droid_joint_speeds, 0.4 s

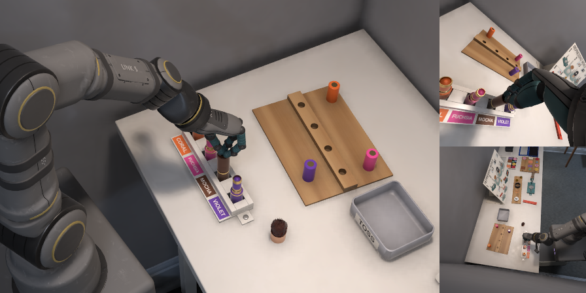R joints -19 -3 -2 139 -59 33 99, 402 25 95, 0 0 -100, 82 -57 0, 0, tips 12 36 104, 20 41 105, 5 44 104. Torso joints 501. Base. Camera -61 -569 1107, 36 48 -80, 80 -60 1

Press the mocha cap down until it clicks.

[0.01, 0.08, 0.01, 0.01, -0.13, -0.04, 0.15, 1.00, 0.001, 0.016, -0.005, -0.001, -0.007, -0.002, 0.000, -0.006, -0.003, -0.001, 0.000, 0.000, 0.000]
